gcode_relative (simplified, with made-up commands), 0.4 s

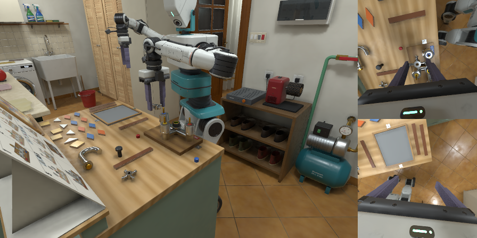R 384 -216 260, 0 0 -100, 0 -100 0, 128. L 350 292 150, 1 0 -100, -94 -33 -1, 59. Base. Camera 584 1122 481, -35 -84 -42, -92 39 -2

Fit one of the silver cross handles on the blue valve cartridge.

T2 G91 G1 X-35.5 Y-21.4 Z5.8 A0.0 B-0.3 C1.7 S49.3
